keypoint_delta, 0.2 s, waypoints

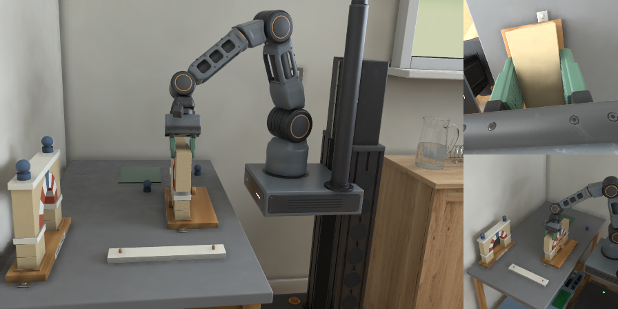R -120 308 1165, 6 92 -38, -98 0 -18, 40. Base. Camera 510, 1 25 97, 100 -5 0

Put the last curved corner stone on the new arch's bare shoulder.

R498510512460500492537500507 B500500500
